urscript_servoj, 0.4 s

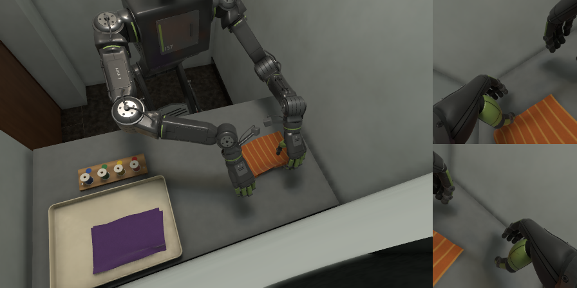R joints 81 15 -88 70 -132 63 -114, 654 -28 908, 6 7 -100, 100 -1 6, 46, tips 15 16 124, 21 77 125, 4 78 125, -12 77 121, -27 80 109. L joints 52 19 -32 76 32 -75 17, 652 160 905, 3 -7 -100, -99 16 -5, 46, tips 15 -16 124, 21 -77 125, 4 -77 125, -13 -78 121, -27 -80 109. Torso joints 403. Base. Camera 784 -299 1703, -35 29 -89, 50 86 9
servoj([1.4165, 0.2642, -1.5289, 1.2137, -2.3084, 1.0932, -1.9977]) # right
rq_move(133) # right
set_thumb([0.015, 0.016, 0.124]) # right
set_index([0.021, 0.077, 0.125]) # right
set_middle([0.004, 0.078, 0.125]) # right
set_ring([-0.012, 0.077, 0.121]) # right
set_little([-0.027, 0.080, 0.109]) # right
servoj([0.9132, 0.3381, -0.5543, 1.3274, 0.5592, -1.3102, 0.3054]) # left
rq_move(134) # left
set_thumb([0.015, -0.016, 0.124]) # left
set_index([0.021, -0.077, 0.125]) # left
set_middle([0.004, -0.077, 0.125]) # left
set_ring([-0.013, -0.078, 0.121]) # left
set_little([-0.027, -0.080, 0.109]) # left
set_torso([0.403])
set_base([0.000, 0.000, 0.0000])

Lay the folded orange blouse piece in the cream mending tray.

servoj([1.3789, 0.0180, -1.5594, 1.0097, -2.3208, 1.1213, -1.9179]) # right
rq_move(132) # right
set_thumb([0.015, 0.017, 0.124]) # right
set_ring([-0.012, 0.078, 0.122]) # right
servoj([0.9036, 0.4476, -0.4832, 1.1683, 0.7232, -1.2383, 0.0579]) # left
rq_move(133) # left
set_base([0.000, 0.000, 0.0001])
